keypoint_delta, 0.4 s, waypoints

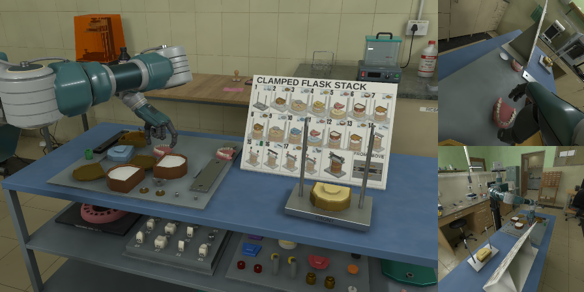R -207 499 1136, 0 100 -1, 96 0 -26, 69, tips 15 5 124, 23 88 125, 6 89 125, -10 40 66, -22 39 60. Base. Camera 1397, -1 41 91, 100 2 0

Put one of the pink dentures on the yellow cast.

R499525500505501499496501503t500500500i500500500m500500500r500500501l500499500 B500500500
